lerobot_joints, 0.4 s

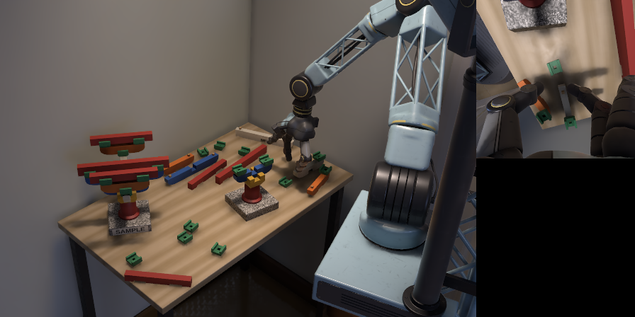R joints 82 44 45 117 -44 37 31, 468 -402 92, 5 6 -100, 78 -63 0, 43, tips 0 -35 175, 30 122 160, 0 32 178, -30 125 157. Torso joints 470. Camera -102 1186 1226, 36 -74 -56, -89 -45 1
{"j1.pos": 82.1, "j2.pos": 44.5, "j3.pos": 44.8, "j4.pos": 117.2, "j5.pos": -44.4, "j6.pos": 37.1, "j7.pos": 30.6, "grip.pos": 28, "thumb_x.pos": 0.0, "thumb_y.pos": -34.6, "thumb_z.pos": 175.4, "index_x.pos": 30.3, "index_y.pos": 121.8, "index_z.pos": 159.6, "middle_x.pos": 0.0, "middle_y.pos": 32.0, "middle_z.pos": 177.8, "ring_x.pos": -30.3, "ring_y.pos": 124.6, "ring_z.pos": 156.8, "t1.pos": 469.8}

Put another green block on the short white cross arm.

{"j1.pos": 82.9, "j2.pos": 45.6, "j3.pos": 46.2, "j4.pos": 116.8, "j5.pos": -44.9, "j6.pos": 38.2, "j7.pos": 25.4, "grip.pos": 28, "thumb_x.pos": 0.0, "thumb_y.pos": -34.6, "thumb_z.pos": 175.4, "index_x.pos": 30.3, "index_y.pos": 125.6, "index_z.pos": 155.9, "middle_x.pos": 0.0, "middle_y.pos": 31.8, "middle_z.pos": 177.8, "ring_x.pos": -30.3, "ring_y.pos": 124.6, "ring_z.pos": 156.8, "t1.pos": 469.8}
